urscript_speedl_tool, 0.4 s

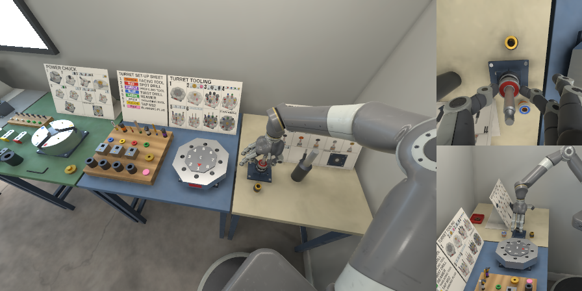R 211 688 437, 0 100 -1, -97 0 26, 41, tips 0 -33 175, 30 95 176, 0 30 177, -30 98 175. Base. Head 46 52. Camera 1637, 0 79 61, 100 0 0

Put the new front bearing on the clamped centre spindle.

speedl(in_tool([-0.001, 0.000, 0.014, 0.00, 0.00, 0.00]), a=5)
rq_move(212)
set_thumb([0.000, 0.000, 0.000])
set_index([0.000, 0.000, 0.000])
set_middle([0.000, 0.000, 0.000])
set_ring([0.000, 0.000, 0.000])
set_base([0.000, 0.000, 0.000])
set_head([0.00, 0.00])
